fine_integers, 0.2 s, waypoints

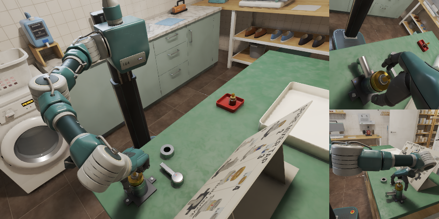R 587 -239 90, 0 0 -100, -69 72 0, 70, tips 16 5 125, 24 90 126, 6 90 126, -10 41 60, -21 39 55. Camera 955 -288 602, -70 36 -62, 53 84 -12
58681,-23938,9035,-11715,29145,10,7030,1617,463,12478,2368,8967,12606,621,9019,12553,-991,4078,5966,-2129,3897,5470

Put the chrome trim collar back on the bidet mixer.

58640,-23778,12164,-11651,29164,24,7892,1553,-2,12464,2363,9324,12586,641,9377,12573,-990,4122,6457,-2086,3935,5620
